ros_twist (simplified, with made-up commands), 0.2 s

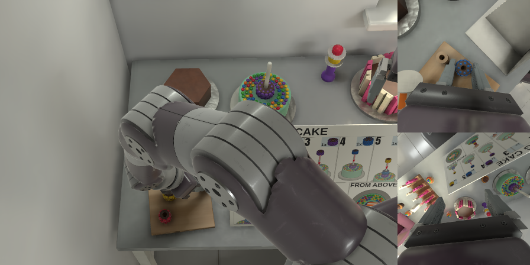R 340 -86 307, 0 0 -100, 55 83 0, 94. L 410 286 39, 18 -48 -86, -94 -35 -1, 40. Base. Camera -1 359 1004, 47 -10 -87, -26 -97 -3

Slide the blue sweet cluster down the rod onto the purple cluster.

right_twist: {linear: {x: 0.000, y: 0.000, z: 0.000}, angular: {x: 0.00, y: 0.00, z: 0.00}}
right_gripper: {position: 0.094}
left_twist: {linear: {x: 0.013, y: -0.010, z: 0.067}, angular: {x: 0.00, y: 0.00, z: 0.00}}
left_gripper: {position: 0.038}
cmd_vel: {linear: {x: 0.000, y: 0.000}, angular: {z: 0.00}}
